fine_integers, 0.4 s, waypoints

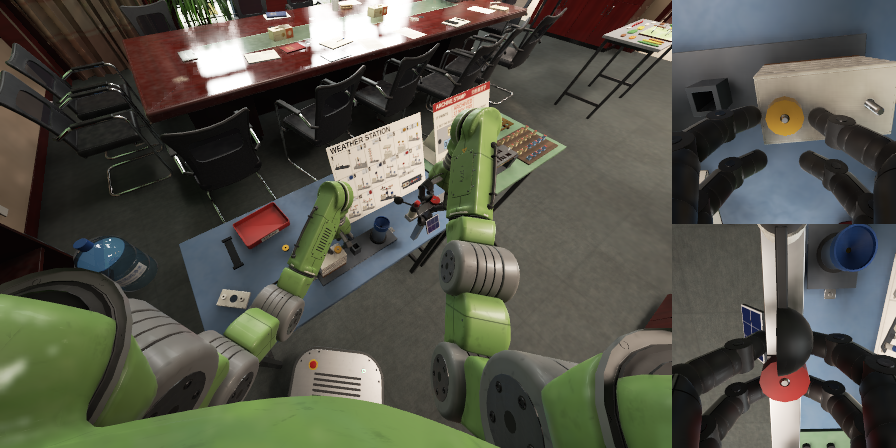R 575 -246 273, 0 0 -100, 78 63 0, 16, tips 19 -15 145, 18 17 145, -18 17 145, -18 -16 145. L 488 47 116, -1 0 -100, -53 85 0, 33, tips 18 25 147, 18 -24 147, -18 -20 146, -18 20 146. Base. Camera 106 6 808, 56 6 -83, 10 -99 0
57512,-24602,27320,-13492,-28342,-25,1640,1879,-1548,14550,1842,1692,14521,-1842,1652,14511,-1842,-1592,14526,48763,4714,11570,8701,-30109,1,3289,1819,2463,14694,1842,-2426,14685,-1842,-2021,14560,-1842,2007,14569,0,0,0

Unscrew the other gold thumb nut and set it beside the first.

57487,-24595,27449,-13495,-28347,-9,175,1887,2149,12239,1892,-3659,9707,-1842,-3627,9832,-1792,3547,10366,48895,2920,11635,-6633,-30648,104,3074,1818,2303,14695,1842,-2399,14707,-1842,-2281,14671,-1842,2307,14670,6,3,0
